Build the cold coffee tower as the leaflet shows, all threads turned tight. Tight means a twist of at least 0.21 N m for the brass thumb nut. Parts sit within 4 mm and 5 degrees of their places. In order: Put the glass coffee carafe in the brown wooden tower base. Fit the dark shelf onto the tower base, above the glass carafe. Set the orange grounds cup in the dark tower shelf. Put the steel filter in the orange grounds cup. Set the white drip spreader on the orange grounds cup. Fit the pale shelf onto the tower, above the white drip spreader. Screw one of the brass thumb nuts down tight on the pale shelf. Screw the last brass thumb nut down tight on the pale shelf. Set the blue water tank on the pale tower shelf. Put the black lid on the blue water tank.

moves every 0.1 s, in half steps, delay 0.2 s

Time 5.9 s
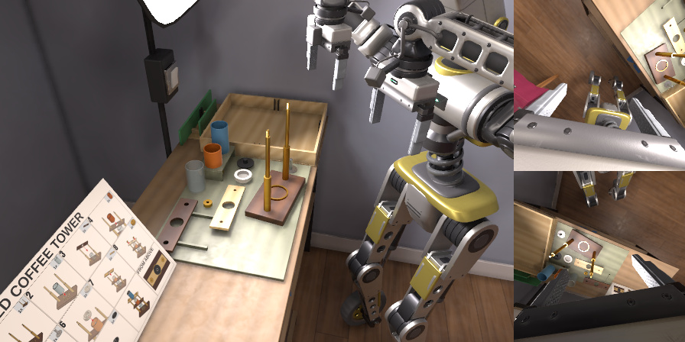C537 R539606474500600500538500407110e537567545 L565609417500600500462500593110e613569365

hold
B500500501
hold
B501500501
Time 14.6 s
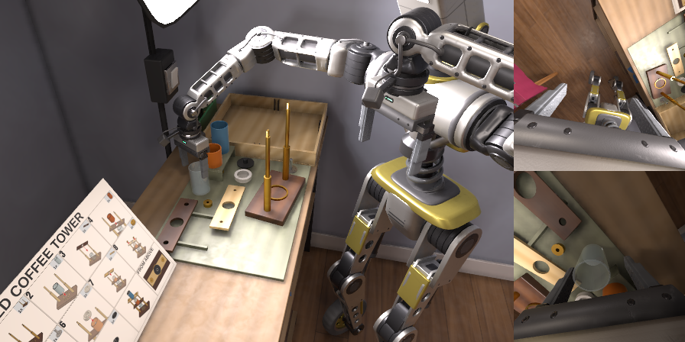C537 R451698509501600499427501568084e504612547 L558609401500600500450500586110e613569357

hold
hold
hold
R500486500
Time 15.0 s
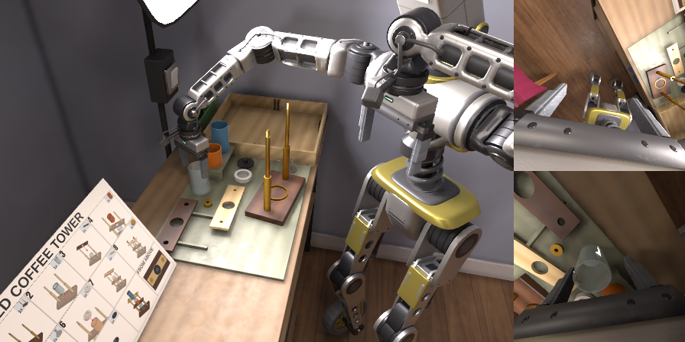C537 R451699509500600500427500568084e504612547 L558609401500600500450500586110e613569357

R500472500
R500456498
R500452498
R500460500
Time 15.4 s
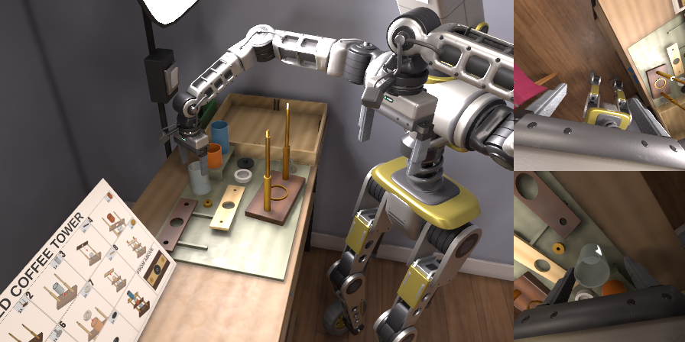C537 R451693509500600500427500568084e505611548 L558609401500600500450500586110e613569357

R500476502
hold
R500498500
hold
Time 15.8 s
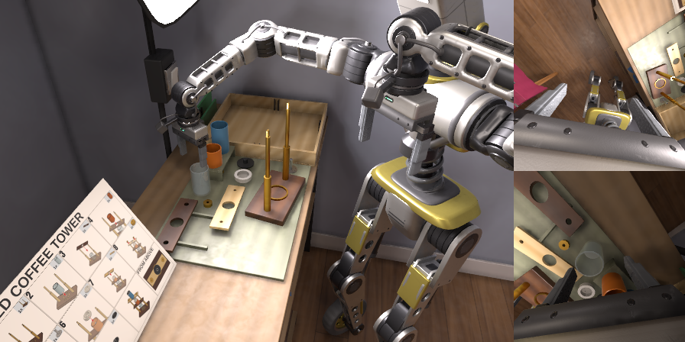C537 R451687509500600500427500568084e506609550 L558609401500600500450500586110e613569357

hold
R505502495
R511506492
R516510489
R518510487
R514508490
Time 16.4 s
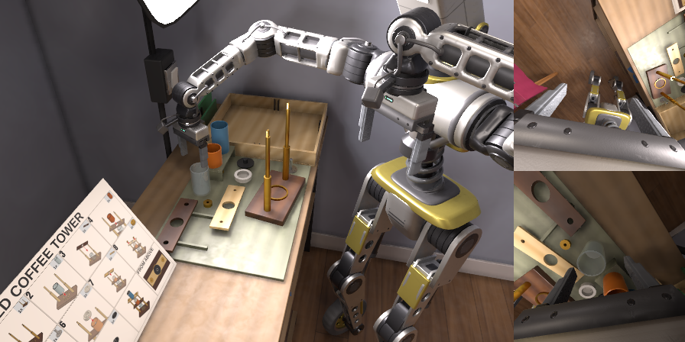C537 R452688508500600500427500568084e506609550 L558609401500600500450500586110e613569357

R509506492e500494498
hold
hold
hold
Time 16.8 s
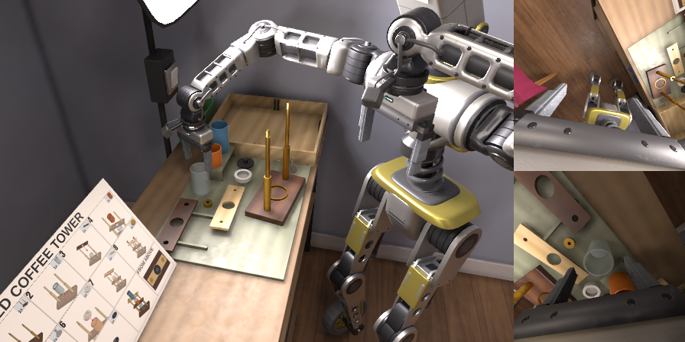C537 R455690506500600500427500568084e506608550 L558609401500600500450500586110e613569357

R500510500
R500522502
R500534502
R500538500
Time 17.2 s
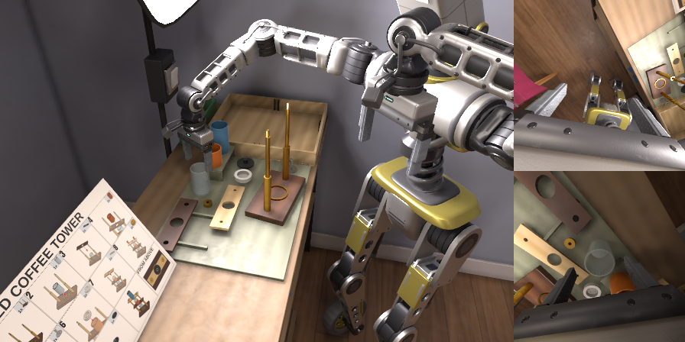C537 R455691506500600500427500568084e505609549 L558609401500600500450500586110e613569357

R500530498
R500518498
R500508500
hold
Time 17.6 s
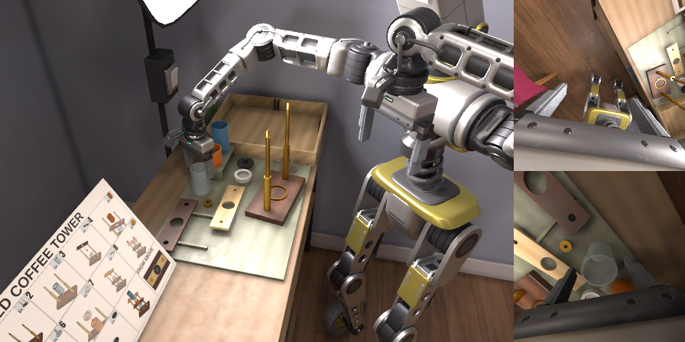C537 R455698506500600500427500568084e504611548 L558609401500600500450500586110e613569357

hold
R500500500500500500469
hold
hold
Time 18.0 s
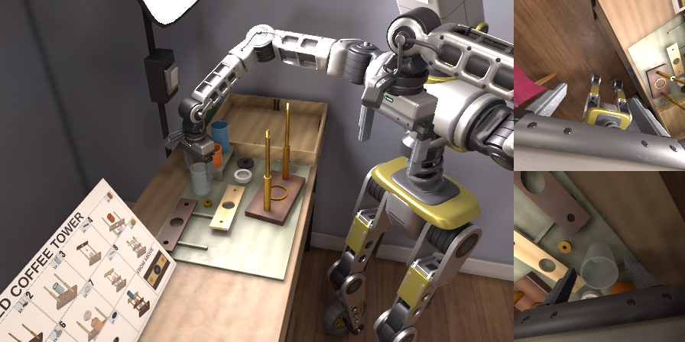C537 R455698506500600500427500568076e504612548 L558609401500600500450500586110e613569357

hold
hold
R500500500500500500495
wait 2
R500488500
R504476499500502500500
R521466494500512500500
R547464488500524500500
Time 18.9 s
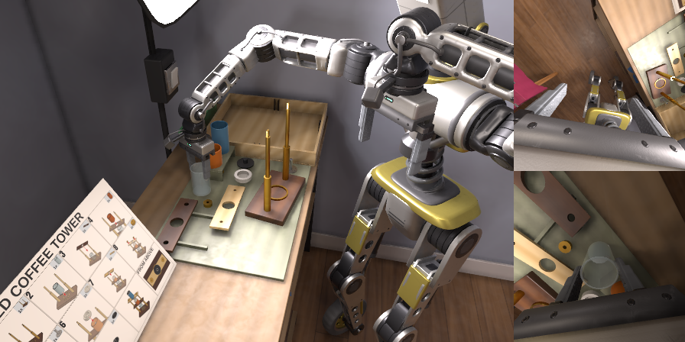C537 R455698506500600500427500568057e505611548 L558609401500600500450500586110e613569357

R576470483500542500500
R600480479502556500500
R615486475502564500500
R621486474500570500500
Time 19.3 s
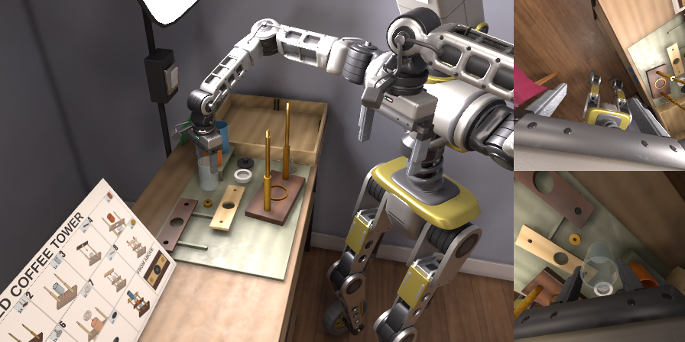C537 R467690503500600500445500583057e510609557 L558609401500600500450500586110e613569357

R622484480500572500500
R621484486500572498500
R609490486500568498500
R593498485500558498500
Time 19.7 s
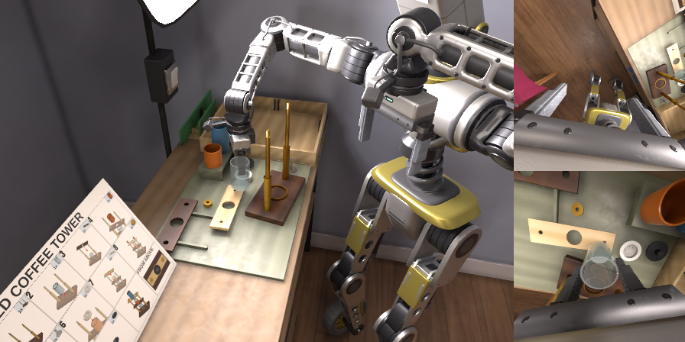C537 R490688499499600500486500599057e515610563 L558609401500600500450500586110e613569357

R570502484500544498500
R551502488500532500500
R531502491500522500500
R517500495500512500500
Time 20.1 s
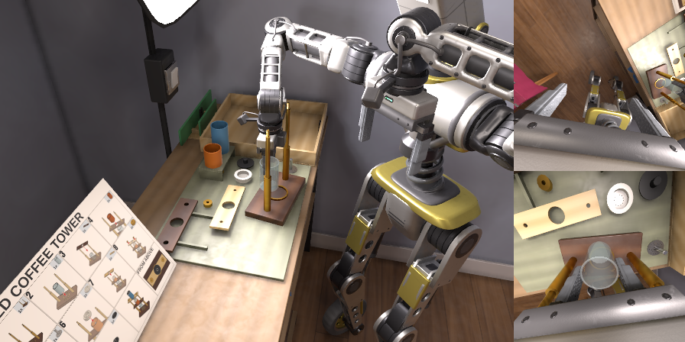C537 R511687496500600500531500595057e517611565 L558609401500600500450500586110e613569357

hold
hold
R500500500500500498500
hold
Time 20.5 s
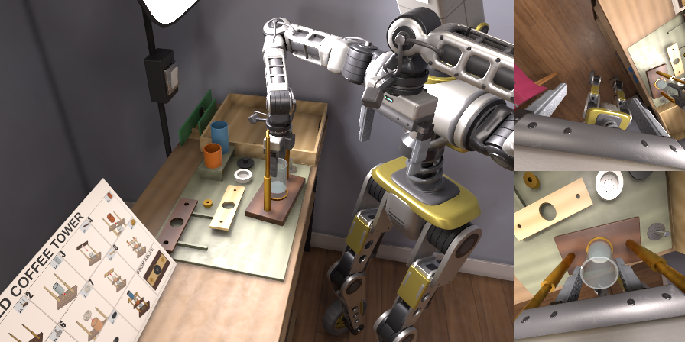C537 R514687495499600500538500593057e517611564 L558609401500600500450500586110e613569357

hold
R500508500
R500518502500502502500
R500522502
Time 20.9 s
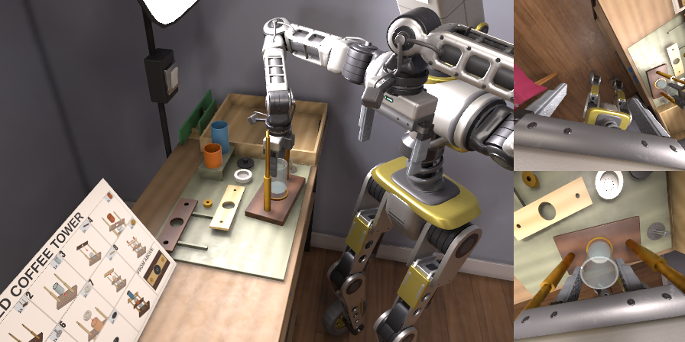C537 R514687495500600500538500593057e516611564 L558609401500600500450500586110e613569357

R500522500
R500518500
R500514500
R500508500
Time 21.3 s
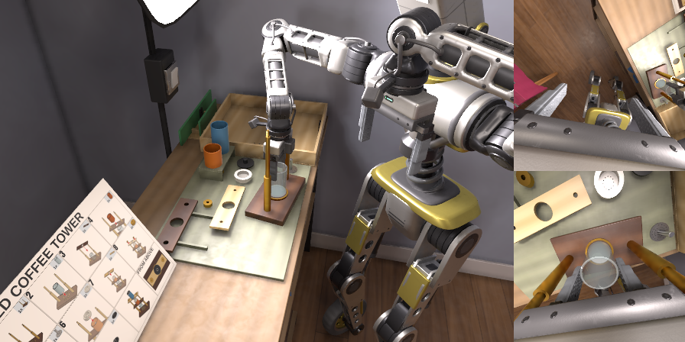C537 R514692495500600500539500592057e515612563 L558609401500600500450500586110e613569357

hold
hold
R500502500500500500517
hold
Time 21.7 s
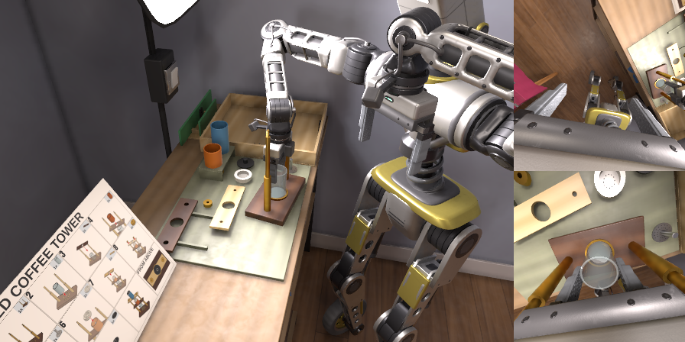C537 R514693495499600500539500592057e515613563 L558609401500600500450500586110e613569357

hold
hold
R502494500
R502484500
R500470500
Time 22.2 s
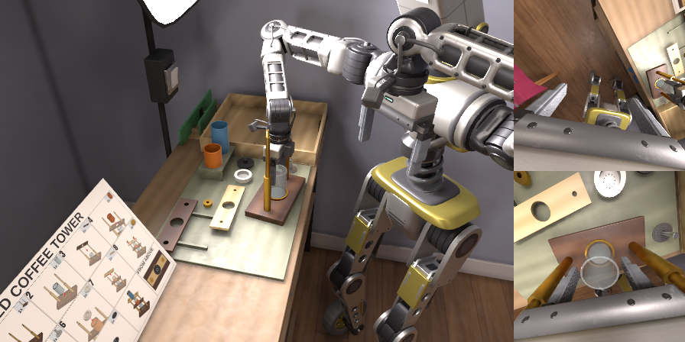C537 R514693495499600500539500592074e515613563 L558609401500600500450500586110e613569357

R498458500
R500460500
R500472500
R500486500
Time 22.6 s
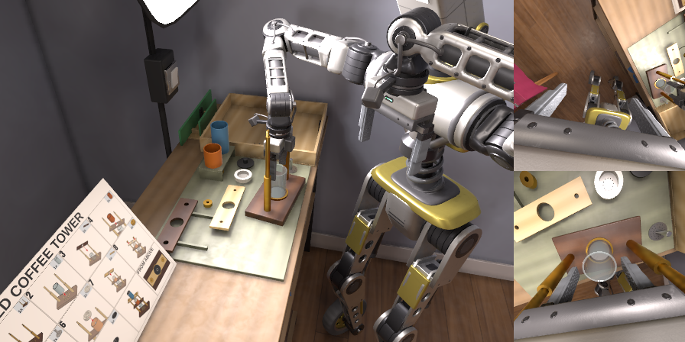C537 R514686495499600500539500592074e517611565 L558609401500600500450500586110e613569357

hold
hold
hold
R491500506500504500460
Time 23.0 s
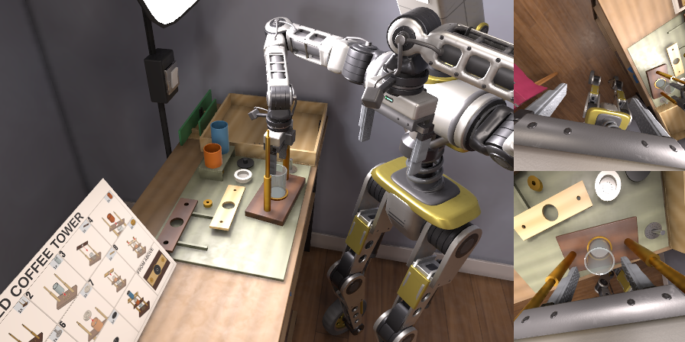C537 R515683495499600500539500592074e518611565 L558609401500600500450500586110e613569357

R478498512500508500460
R456498513500518500469
R435500509500530500500
R413508490500544500500
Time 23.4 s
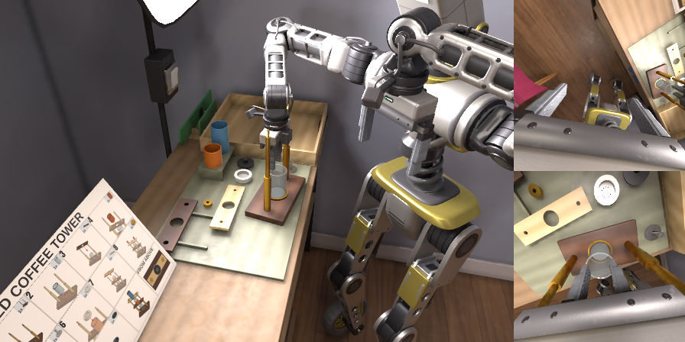C537 R510683497499600500545500589025e519611567 L558609401500600500450500586110e613569357

R399518468500554500500
R396528446500560500500e437488425
R400534435500564500500e434490409
R400536433500564500500e442500406
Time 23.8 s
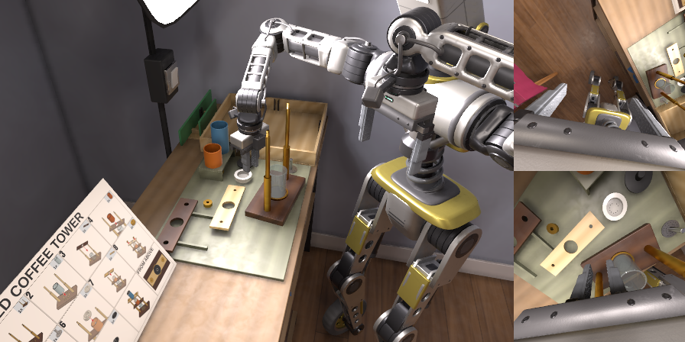C537 R489687491500600500575500566025e510610557 L558609401500600500450500586110e613569357

R400540433500564500500e450514403
R400542433500564500500
R404540435500564502500
R413536439500558502500
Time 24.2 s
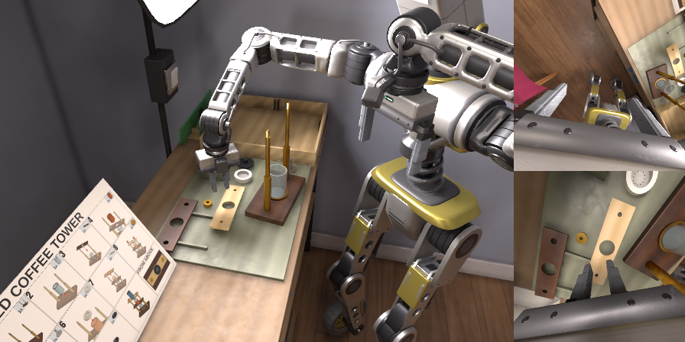C537 R468695477501600500597499524025e499612535 L558609401499600500450500587110e613569357

R422532448500550502500
R441524459500538502500
R457518471498528502500
R473510484498516502500
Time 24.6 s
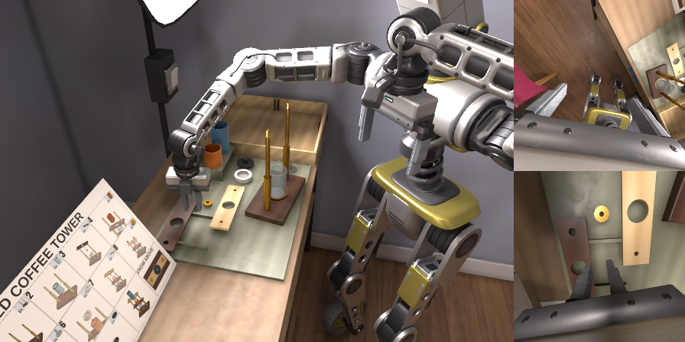C537 R452702465501600500599499487025e496620515 L558609401500600500450500586110e613569357

R487506492500508500500
R493502495500504500500
hold
hold
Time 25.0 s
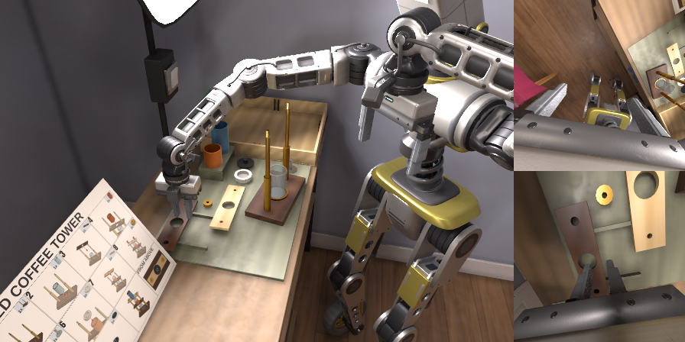C537 R448703463501600500598499479025e496622509 L558609401500600500450500586110e613569357

hold
R498512502
R499526504
R501540504
R498544502
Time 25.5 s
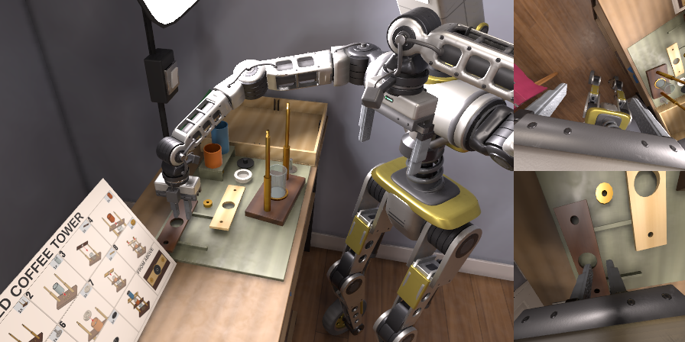C537 R448705463501600500598499479025e496624509 L558609401500600500450500586110e613569357

R500536500
R500522500
R500510498
hold
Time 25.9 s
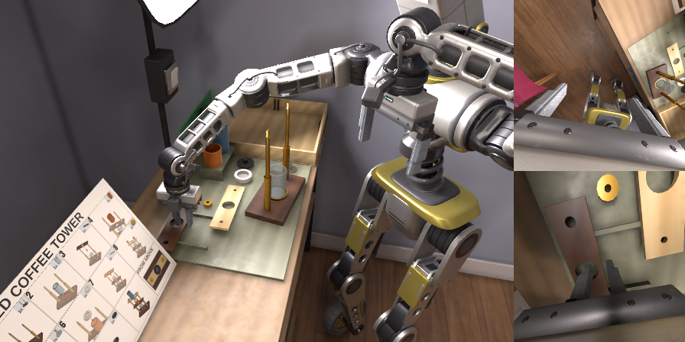C537 R448713463501600500598499479025e497628506 L558609401500600500450500586110e613569357

hold
hold
R500500502500498500475
hold
hold
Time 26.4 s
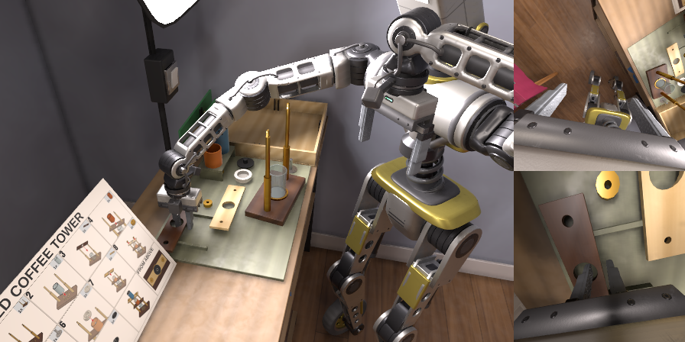C537 R448714463501600499598499479025e497629506 L558609401500600500450500586110e613569357

hold
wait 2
R500490500
R500476500
R505456505500490502500
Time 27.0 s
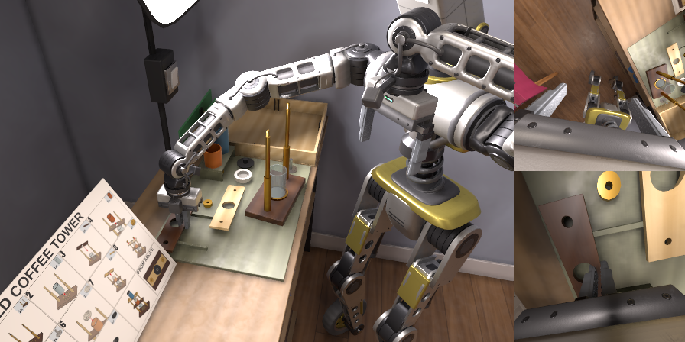C537 R448713463501600499598499479007e497628506 L558609401500600500450500586110e613569357

R510440514500474500500
R521432527500450500500
R532428535500430498500
R537426542500420498500
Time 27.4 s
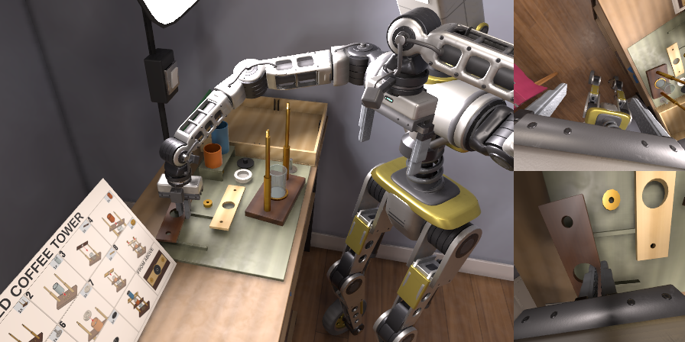C537 R450702466500600500600500499007e496620516 L558609401500600500450500586110e613569357

R540426544500416498500
R542424544500414500500e518452572
R542424544500412500500e521458567
R540424546502412498500
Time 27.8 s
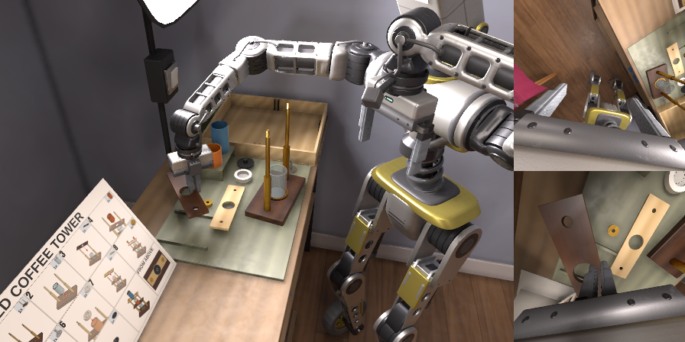C537 R458685476500600500582500557007e498610532 L558609401500600500450500587110e613569357

R538426546502414498500
R540426544500414500500
R544426543500412500500
R553422538500412498500
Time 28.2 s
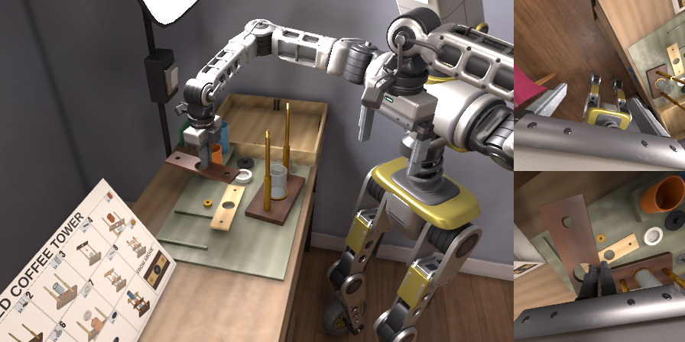C537 R467669485500600500531500595007e504605546 L558609401500600500450500586110e613569357

R562416530502414498500
R570414521502418500500
R581416513500420498500e528484532
R589426510500422498500e525486526
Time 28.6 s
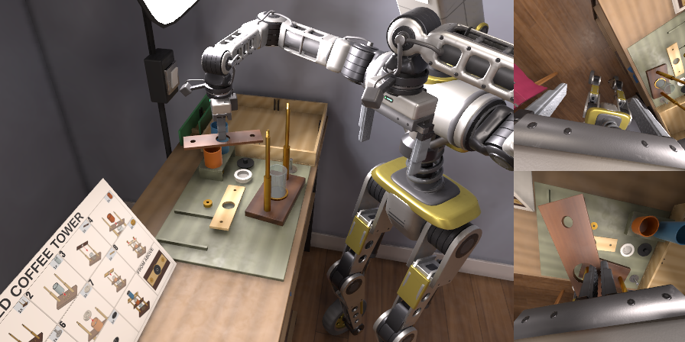C537 R480652492499600501468499595007e511603557 L558609401500600500450500586110e613569357

R591438509502424498500e520492521
R585456512502430498500e520498521
R575474514500438498500
R559492513500454498500
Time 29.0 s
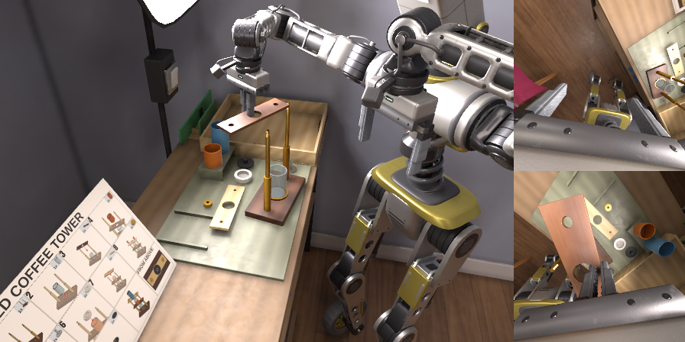C537 R498639495498600501423498563007e516601563 L558609401500600500450500586110e613569357

R542500509500468498500
R525502506500480498500
R515502504500488498500
hold
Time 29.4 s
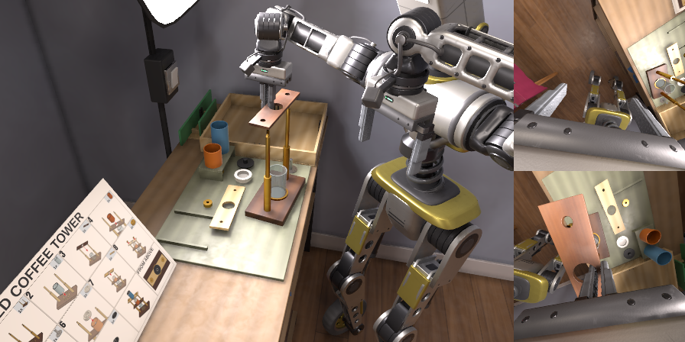C537 R508638497499600500409499541007e519602566 L558609401500600500450500586110e613569357

hold
R500500500500500500500
hold
R500502500
R500510498
R500518498
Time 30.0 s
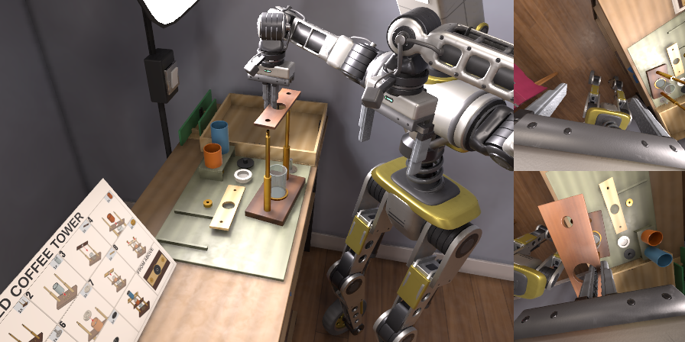C537 R509638498499600500408499538007e520603566 L558609401500600500450500586110e613569357

R500522498502500500500
R500524500
R500524500
R500522500
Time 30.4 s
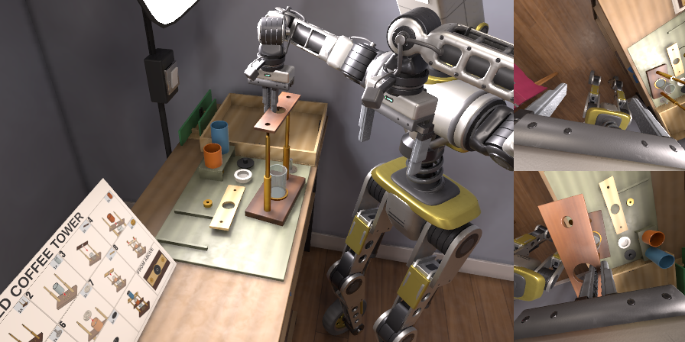C537 R509642497499600501408499538007e519604566 L558609401500600500450500586110e613569357

R500518500
R500512500
R500506500
hold
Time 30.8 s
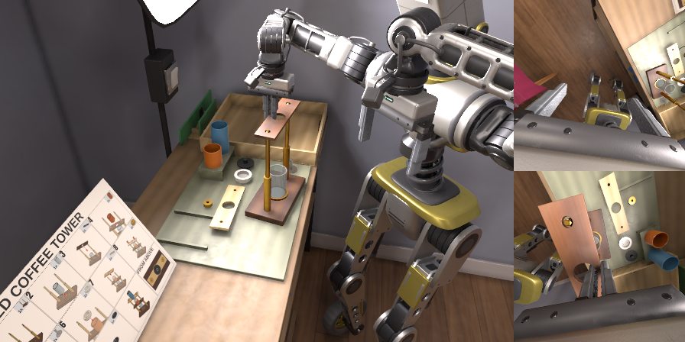C537 R509646497499600501408499538007e520605567 L558609401500600500450500586110e613569357

hold
hold
R500506500
R502512502
R502514502
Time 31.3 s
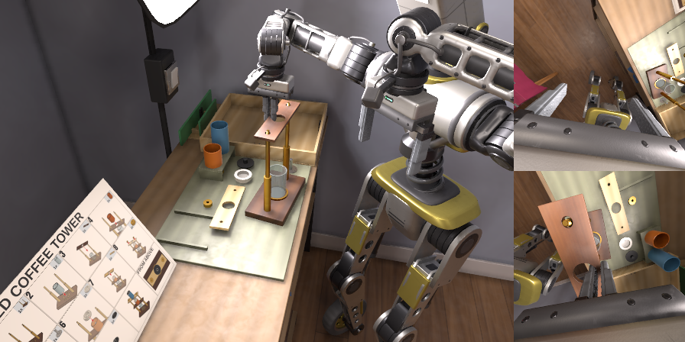C537 R509647497499600501408499538007e520606567 L558609401500600500450500586110e613569357

R500512500
R500508500
hold
R500500500
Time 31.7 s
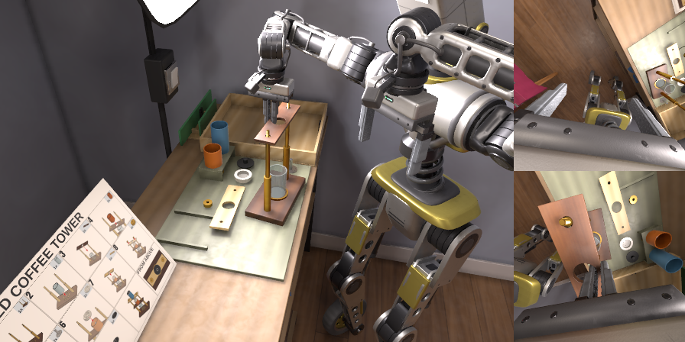C537 R509650498499600501408499538007e520606568 L558609401500600500450500586110e613569357

hold
R500502500
R500512500
R500524500
R500542500
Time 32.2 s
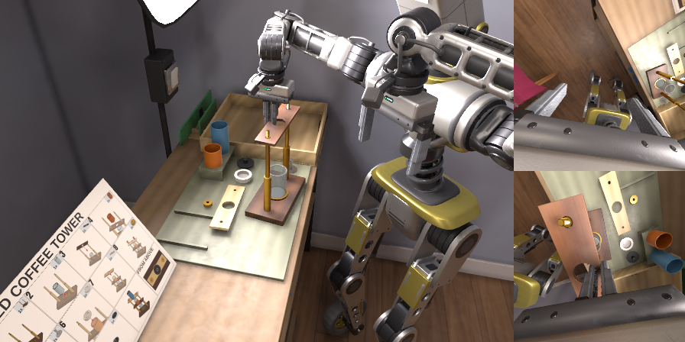C537 R509651498499600501408499538007e520607568 L558609401500600500450500586110e613569357

R500558500
R500568500
R500570500
R500568500
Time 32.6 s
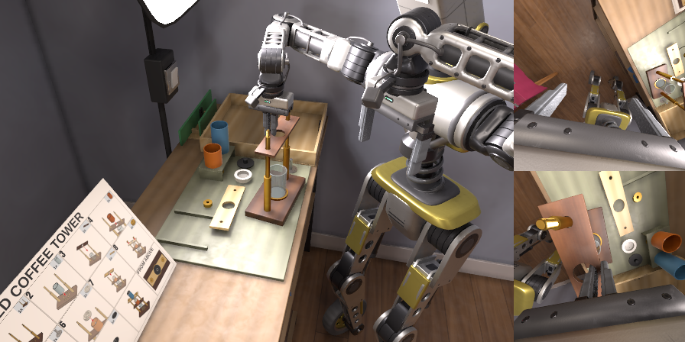C537 R509661498499600501408499538007e521609568 L558609401500600500450500586110e613569357

R502564500
R500554500
R500542500
R500528500e499500496
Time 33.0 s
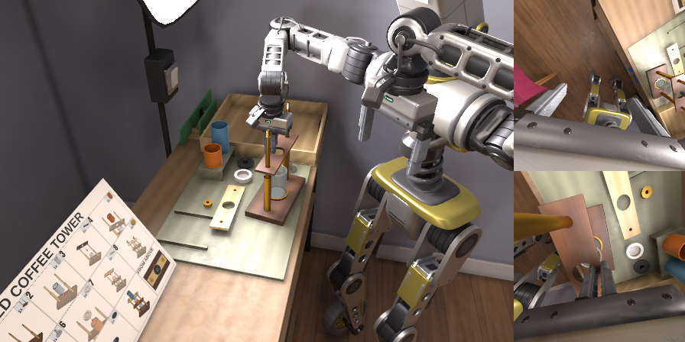C537 R509676498499600501408499538007e520612568 L558609401500600500450500586110e613569357

R500518500e500498498
Re500496498
hold
hold
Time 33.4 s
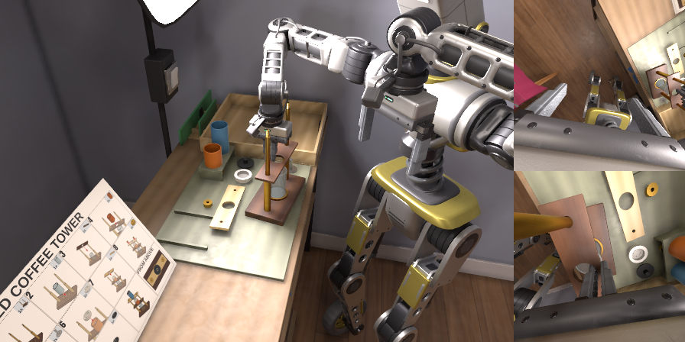C537 R509681497499600501408499538007e520612567 L558609401500600500450500586110e613569357

hold
R500502500500500500513
hold
hold
R500500500
